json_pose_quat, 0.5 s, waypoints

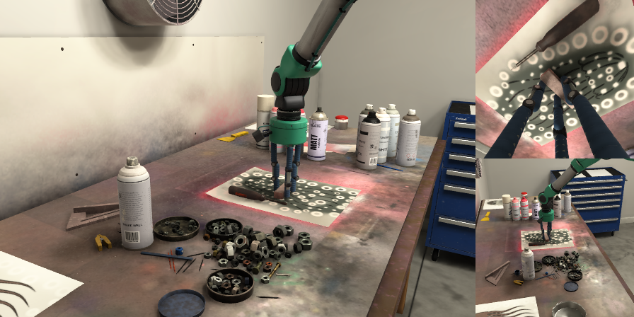R 898 114 20, 0 0 -100, 67 74 0, 38. Camera -89 529 433, 92 -26 -29, -27 -96 1
{"arm": {"position": [0.898, 0.114, 0.020], "rotation": [0.001, 0.358, 0.934, -0.001], "gripper": 0.038}}

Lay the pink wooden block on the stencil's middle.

{"arm": {"position": [0.898, 0.114, 0.019], "gripper": 0.063}}
